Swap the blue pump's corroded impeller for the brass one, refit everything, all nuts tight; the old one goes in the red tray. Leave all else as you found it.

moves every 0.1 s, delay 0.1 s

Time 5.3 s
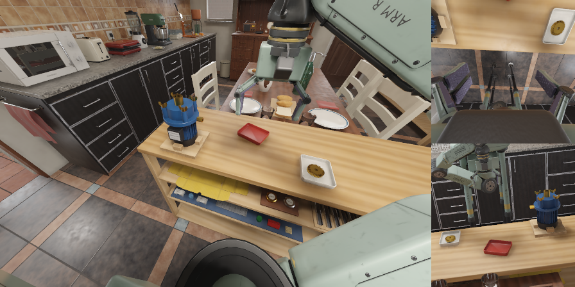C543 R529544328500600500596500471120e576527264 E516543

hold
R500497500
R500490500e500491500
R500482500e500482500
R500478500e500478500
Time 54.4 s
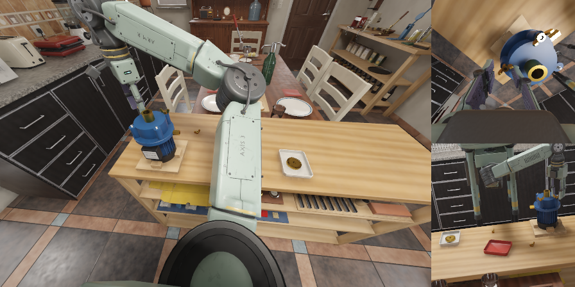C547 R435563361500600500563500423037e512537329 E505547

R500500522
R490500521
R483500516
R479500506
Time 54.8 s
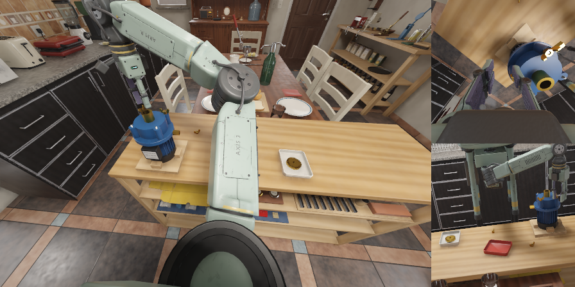C547 R432563369500600499563500423037e505537330 E505547

R479500494
R481500485
R485500481
R496500479
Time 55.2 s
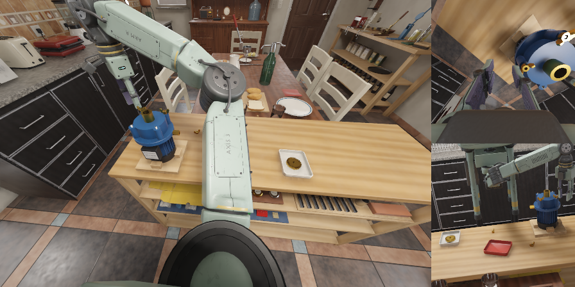C547 R424563365500600500563500423036e500537330 E505547

R507500479
R517500484
R521500491
R522500502
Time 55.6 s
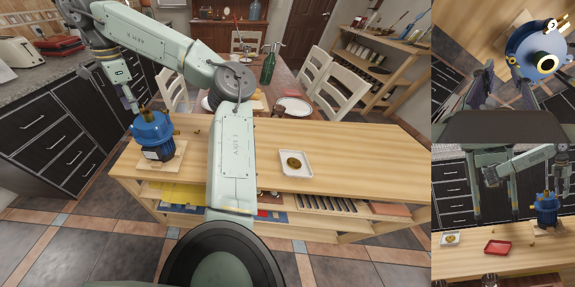C547 R429564358500600501563501423036e508537330 E505547

R519500511
R513500518
R507500519
R503501504
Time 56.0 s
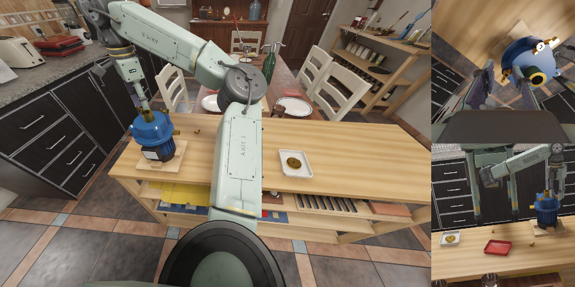C547 R435563364500600500563500423036e511537330 E505547

R502501488
R498500484
R494499489
R494500495
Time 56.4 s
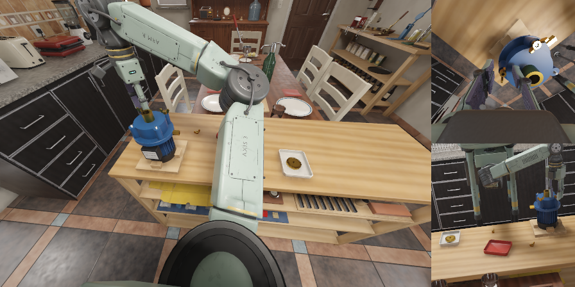C547 R435564360500600500563500423036e513537329 E505547

hold
hold
R500500500500500500464
hold
hold
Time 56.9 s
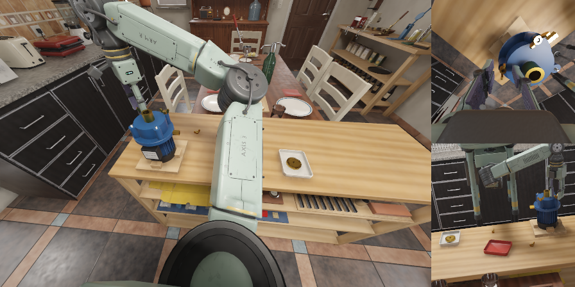C547 R434564359500600500563500423035e512537329 E505547

hold
hold
hold
hold
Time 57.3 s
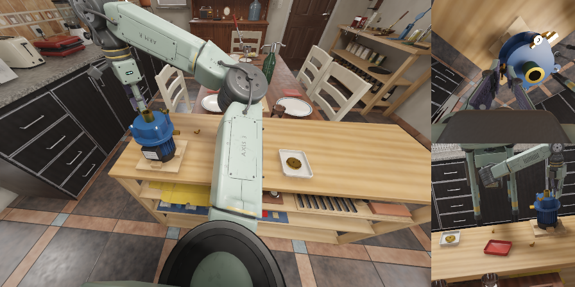C547 R434564359500600500563500423012e512537329 E505547

hold
hold
hold
R499500500500497500500
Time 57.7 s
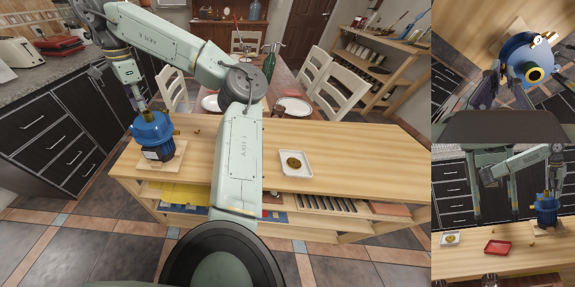C547 R434564359500600500563500423012e512537329 E505547

R499500500500478500500
R500500500500462500500
R500498500500470500500e500498499
R500497500
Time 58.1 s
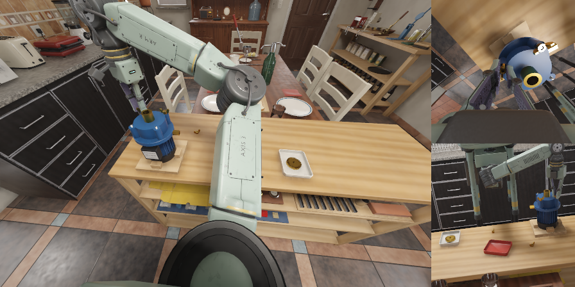C547 R434564359500600500582500443011e511539330 E505547

R500497500500498500500e500493497
Re501496498
hold
hold
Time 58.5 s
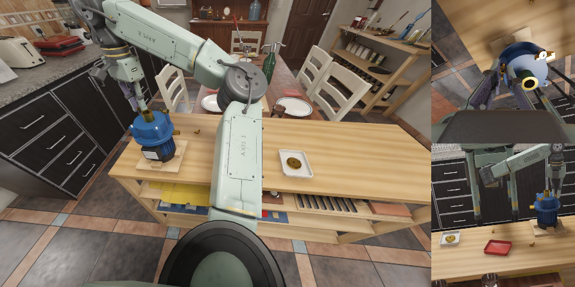C547 R434563359500600500588500453011e512536329 E505547

R501489501500501500500
R506479503500505500500
R522481511500518500500
R540492520500532500500
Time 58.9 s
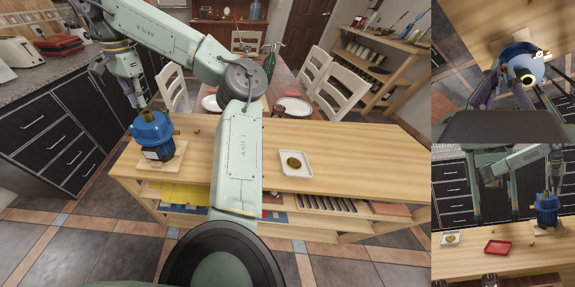C547 R436557360500600500585500448011e513533327 E505547

R550504526500542500500
R551514526500546500500
R545526523500545500500
R541537521500546500500
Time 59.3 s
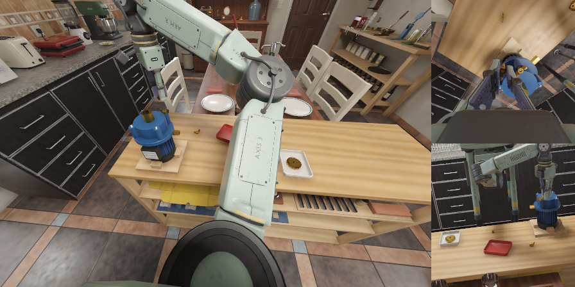C547 R453559369500600500547500412011e524533324 E505547

R537544519500545499500
R534546517500544499500
R532545517500543500500
R534547517501544500500
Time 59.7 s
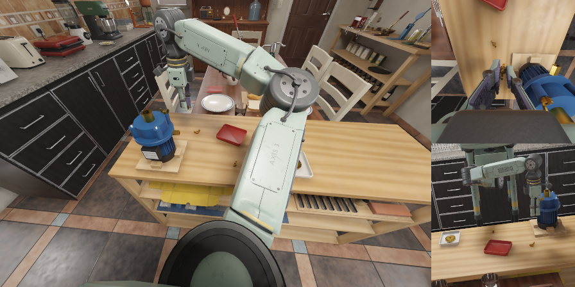C547 R471579378500600499476500403011e539539321 E505547

R534547517501544500500
R531546516500542500500
R526545514500535500500
R518542509501524500500
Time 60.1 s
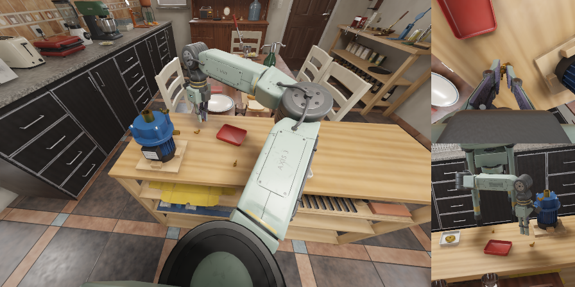C547 R485599385500600499423499436011e547546319 E505547

R510535504501513500500
R504525501500505500500
R500514501
R499508500500500500514
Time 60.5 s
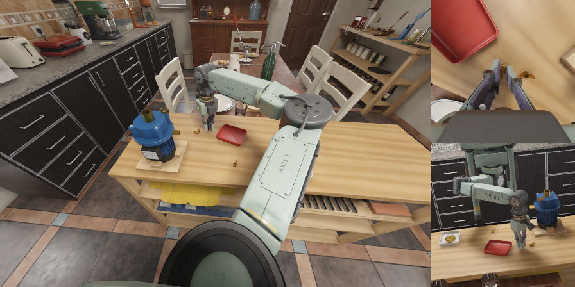C547 R489612386500600500413500450011e549550319 E505547

hold
hold
hold
R500500500
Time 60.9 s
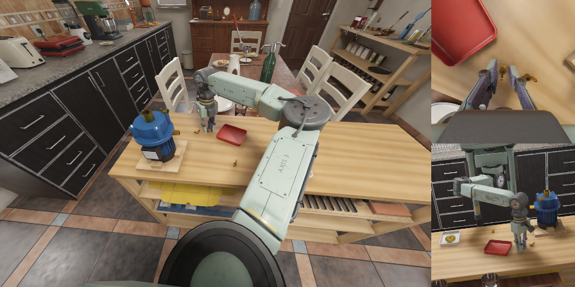C547 R489613386500600500414500450026e549551319 E505547

hold
hold
R500489500
R500476500500501500500
R497464497501506500500
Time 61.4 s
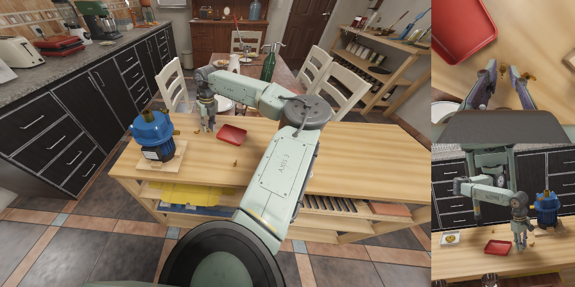C547 R489608386500600500413500450026e548548318 E505547

R493459494500514499500
R484454487500530499500e491479497
R476451481500545500500e489479497
R474451478500552500500e489483499
